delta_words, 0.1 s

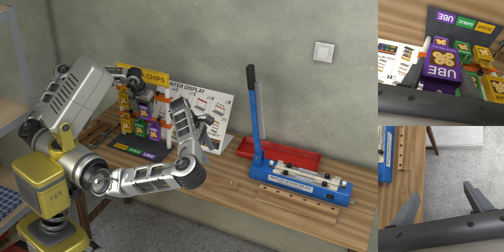R 71 944 1274, 49 87 -12, -23 0 -97, 79. L -198 1020 1717, 15 95 28, -88 0 47, 55. Base. Camera 1294, 0 54 84, 100 0 0

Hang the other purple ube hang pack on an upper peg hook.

R right 0 L right 2 down 1 away 4 tipaway 0 close 3
